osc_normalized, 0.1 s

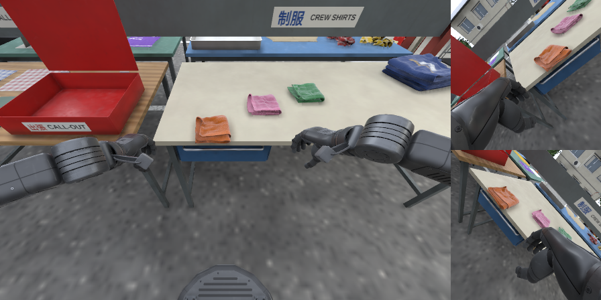R 441 -233 929, 8 3 -100, 93 35 9, 43, tips 15 18 124, 21 76 125, 4 76 126, -13 76 122, -28 78 109. L 438 235 916, 17 -1 -99, -98 8 -17, 43, tips 15 -18 124, 21 -76 125, 4 -76 125, -13 -76 122, -28 -78 109. Base. Head 0 45. Camera 106 0 1345, 66 0 -76, 0 -100 0

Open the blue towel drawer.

[-0.004, 0.001, 0.002, 0.000, 0.000, 0.000, 0.09, 0.000, 0.000, 0.000, 0.000, 0.000, 0.000, 0.000, 0.000, 0.000, 0.000, 0.000, 0.000, 0.000, 0.000, 0.000, 0.000, -0.001, -0.043, 0.000, 0.000, 0.000, 0.10, 0.000, 0.000, 0.000, 0.000, 0.000, 0.000, 0.000, 0.000, 0.000, 0.000, 0.000, 0.000, 0.000, 0.000, 0.000, 0.000, 0.000, 0.000, 0.000, 0.000]
